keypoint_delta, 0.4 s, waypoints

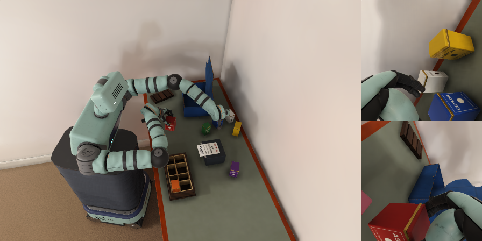R -69 1069 941, 50 86 -11, 22 0 97, 47, tips 13 10 104, 20 70 105, 5 70 105. L 239 1090 989, -24 86 45, -88 0 -47, 65, tips 13 -1 105, 20 -78 106, 5 -78 106. Base. Camera 1956, 0 75 66, 100 0 0

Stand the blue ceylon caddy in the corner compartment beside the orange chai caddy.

R500500500503500515496500486t501523496i499488499m500489498 L494528516497501499506500502t500500500i500500500m500500500 B500500500
